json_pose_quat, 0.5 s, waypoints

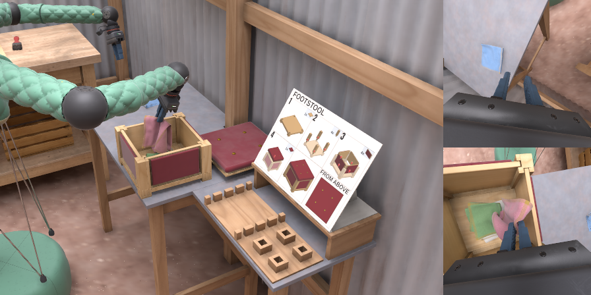R 657 -385 200, -25 30 -92, 4 95 30, 8. L 754 342 170, 0 -43 -90, -17 89 -42, 30. Base. Camera 43 -1941 1103, 42 74 -53, 87 -49 1
{"right": {"position": [0.657, -0.385, 0.200], "rotation": [0.130, 0.000, -0.980, -0.153], "gripper": 0.008}, "left": {"position": [0.754, 0.342, 0.170], "rotation": [0.019, 0.081, -0.972, 0.218], "gripper": 0.030}, "base": [0.000, 0.000, 0.000]}

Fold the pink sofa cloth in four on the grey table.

{"right": {"position": [0.666, -0.381, 0.202], "rotation": [0.188, 0.012, -0.968, -0.164], "gripper": 0.005}, "left": {"rotation": [0.017, 0.080, -0.972, 0.220]}}
